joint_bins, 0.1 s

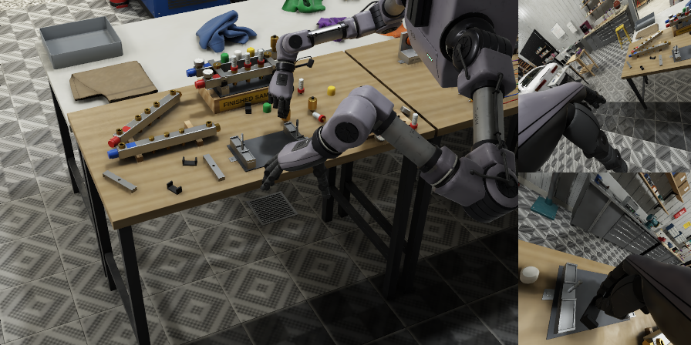R joints -14 48 102 80 -66 -75, 353 -407 109, 8 -3 -100, 29 96 -1, 0, tips 15 39 124, 21 55 125, 5 52 125, -12 42 56, -28 39 52. L joints 23 63 119 80 -86 -3, 480 400 458, 0 0 -100, -82 57 0, 96, tips 15 12 123, 26 -105 124, 5 -106 125, -16 -106 122, -40 -102 103. Torso joints 704. Base. Camera 729 1461 1335, -12 -78 -61, -99 16 -1

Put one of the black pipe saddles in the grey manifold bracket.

125 127 140 125 118 119 0 128 128 128 128 128 128 128 128 128 128 128 128 128 128 128 128 128 128 128 128 128 255 128 128 128 128 128 128 128 128 128 128 128 128 128 128 128 128 128 128 128
